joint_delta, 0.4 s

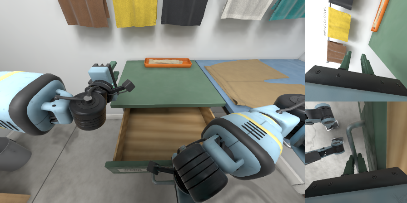R joints 118 26 -97 142 76 -90 26, 292 -83 718, 2 0 -100, 100 2 2, 12. L joints 144 39 -113 130 2 -88 18, 605 144 964, 100 -1 0, 0 -1 -100, 30. Torso joints 248. Base. Head 0 45. Camera 243 0 1150, 71 0 -71, 0 -100 0

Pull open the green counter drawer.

R499505502503499501510520 B500500500 E500499
